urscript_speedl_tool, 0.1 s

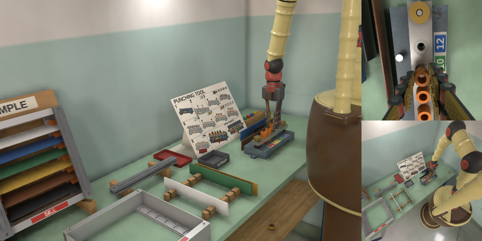R 398 551 1459, 0 100 -1, 73 -1 -68, 23. Base. Camera 1483, -2 33 94, 100 7 0

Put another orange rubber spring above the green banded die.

speedl(in_tool([0.001, -0.001, 0.007, 0.00, 0.00, 0.00]), a=5)
rq_move(214)
set_base([0.000, 0.000, 0.00])
